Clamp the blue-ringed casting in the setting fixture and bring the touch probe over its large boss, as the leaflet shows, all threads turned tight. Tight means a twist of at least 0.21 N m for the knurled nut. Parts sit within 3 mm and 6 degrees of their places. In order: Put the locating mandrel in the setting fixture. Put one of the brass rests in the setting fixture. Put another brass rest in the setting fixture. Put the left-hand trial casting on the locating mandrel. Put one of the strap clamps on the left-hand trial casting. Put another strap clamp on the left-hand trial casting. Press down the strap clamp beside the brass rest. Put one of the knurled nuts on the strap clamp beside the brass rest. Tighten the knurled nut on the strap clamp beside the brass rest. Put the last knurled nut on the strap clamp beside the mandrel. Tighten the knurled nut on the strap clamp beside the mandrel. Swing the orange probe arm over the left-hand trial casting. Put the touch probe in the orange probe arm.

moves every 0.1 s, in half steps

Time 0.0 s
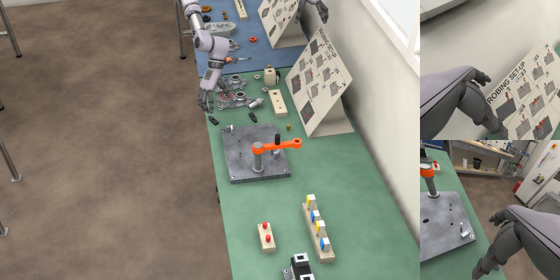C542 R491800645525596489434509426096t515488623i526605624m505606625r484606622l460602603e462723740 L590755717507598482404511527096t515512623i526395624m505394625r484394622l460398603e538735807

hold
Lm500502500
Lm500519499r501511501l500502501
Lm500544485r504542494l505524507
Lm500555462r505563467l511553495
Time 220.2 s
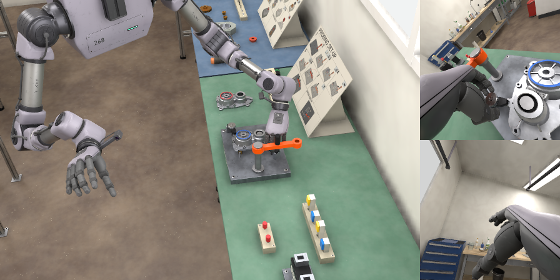C542 R421718454541544420479420445096t515488623i526605624m505606625r484606622l460602603e340748545 L539814594500600501524499597036t514479624i523428626m505428625r489460565l473463559e491744666

L499500502500412500500r500500501
L498500499498410499500
L498500499498412499500
L498500499498410499500
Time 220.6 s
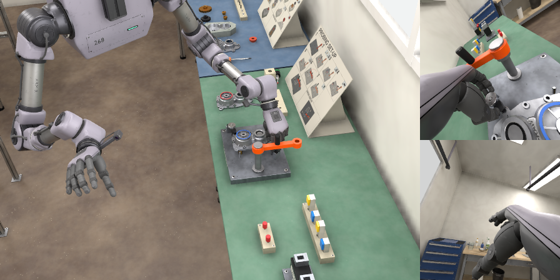C542 R421718454541544420479420445096t515488623i526605624m505606625r484606622l460602603e340748545 L539814594499600500458499591036t515479624i523428626m505428625r489460566l473463559e477748672

L501500498500412497500
L501498498500412497500t501499500
L498500499500412497500
L498500499501410498500
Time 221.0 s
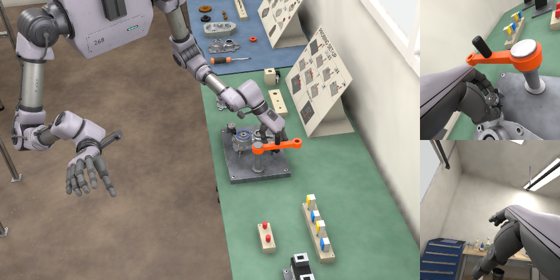C542 R421718454541544420479420445096t515488623i526605624m505606625r484606622l460602603e340748545 L539814594499600500412500547036t515479624i523428626m505428625r489460566l473463559e462754664

L500500497501410498500
L501500498501412498500
L500500500501410498500
L500500497501410498500
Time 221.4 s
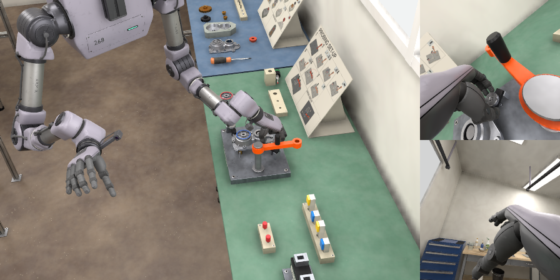C542 R421718454541544420479419445096t515488623i526605624m505606625r484606622l460602603e340748546 L539814594500600499402499482036t515478624i523428626m505428625r489460566l473463559e456757649

L500498497501412498500
L501498498503412500500
L500500500503412500500
L501498498503422500500
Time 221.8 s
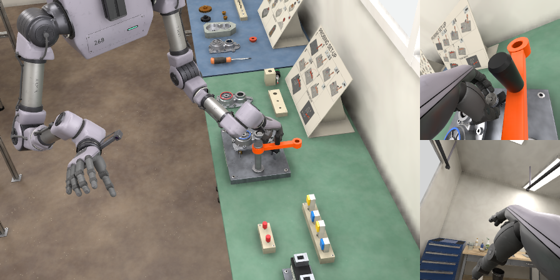C542 R421718454541544420479419445096t515488623i526605624m505606625r484606622l460602603e340748546 L539814593501600499432500427036t515478624i523428626m505428625r489460566l473463559e461756632

L500498500502444501500
L500498500502466501500
L500500500502486501500
hold
